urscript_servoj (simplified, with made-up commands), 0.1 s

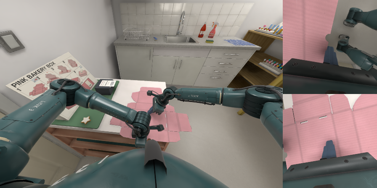R joints 80 24 -108 83 -78 44 -40, 482 -9 18, 0 47 -88, 100 1 1, 0. L joints 76 19 -109 115 -113 75 12, 299 25 2, 1 0 -100, -100 0 -1, 0. Torso joints 398. Base. Head 6 43. Camera 110 8 531, 72 7 -69, 10 -100 0
right: servoj([1.4027, 0.4257, -1.8865, 1.4545, -1.3607, 0.7618, -0.6918])
right: rq_move(255)
left: servoj([1.3317, 0.3262, -1.9101, 2.0075, -1.9684, 1.3036, 0.2074])
left: rq_move(255)
set_torso([0.398])
set_base([0.000, 0.000, 0.0000])
set_head([0.0997, 0.7579])

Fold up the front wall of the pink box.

right: servoj([1.3883, 0.4167, -1.8949, 1.4381, -1.3658, 0.7572, -0.6964])
left: servoj([1.3569, 0.3272, -1.9040, 2.0379, -1.9918, 1.3248, 0.2380])
left: rq_move(254)
set_base([0.000, 0.000, 0.0001])
